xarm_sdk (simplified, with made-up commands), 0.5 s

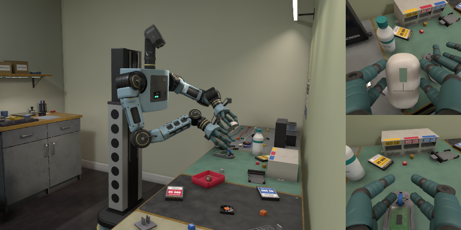R 529 -44 73, 87 -15 -47, -17 -99 1, 26, tips 19 -22 131, 19 21 132, -19 20 131, -19 -20 131. L 503 95 132, 63 -29 -72, -39 -92 3, 49, tips 19 32 131, 19 -33 131, -19 -35 131, -19 35 131. Base. Camera 830 -1293 386, -43 89 -14, 90 44 2
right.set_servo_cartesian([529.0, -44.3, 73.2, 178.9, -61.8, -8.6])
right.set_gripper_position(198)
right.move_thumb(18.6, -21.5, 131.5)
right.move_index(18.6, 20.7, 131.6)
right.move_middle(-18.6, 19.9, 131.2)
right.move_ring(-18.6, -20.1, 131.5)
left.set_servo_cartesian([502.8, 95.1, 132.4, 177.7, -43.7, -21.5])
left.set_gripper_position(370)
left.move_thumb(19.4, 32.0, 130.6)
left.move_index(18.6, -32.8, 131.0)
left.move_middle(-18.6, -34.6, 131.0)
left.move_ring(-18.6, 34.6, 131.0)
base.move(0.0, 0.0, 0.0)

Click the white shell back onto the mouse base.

right.set_servo_cartesian([512.4, -160.3, 98.7, 180.0, -56.1, -11.8])
right.set_gripper_position(22)
right.move_thumb(18.6, -9.9, 131.6)
right.move_index(18.6, 9.2, 131.6)
right.move_middle(-18.6, 10.9, 131.2)
right.move_ring(-18.6, -8.4, 131.5)
left.set_servo_cartesian([494.2, 34.5, 110.6, 178.1, -19.7, -15.7])
left.set_gripper_position(257)
left.move_thumb(19.3, 9.2, 124.7)
left.move_index(17.6, 5.1, 116.0)
left.move_middle(-19.6, 4.3, 117.0)
left.move_ring(-19.6, -3.5, 117.9)
base.move(-0.1, 0.0, 0.0)
